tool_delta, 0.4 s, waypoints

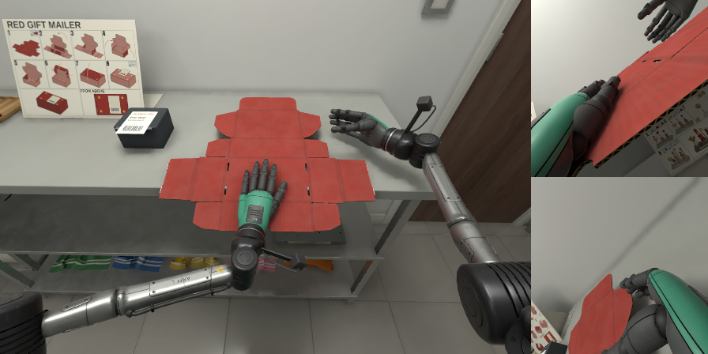R 188 351 582, -98 3 20, 20 16 97, 96, tips 15 -12 123, 21 106 124, 4 106 126, -13 107 122, -28 104 102. L 0 495 414, 7 70 71, -12 71 -70, 30, tips 56 -104 74, 26 -144 97, 4 -154 101, -17 -145 98, -39 -120 89. Base. Head 0 38. Camera 1323, 0 69 72, 100 0 0

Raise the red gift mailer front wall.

R498493532503501500500t500500500i500500500r500500500l500500500 L499502521517498501499t499500500i500500500r500500499l499497497 B500500500
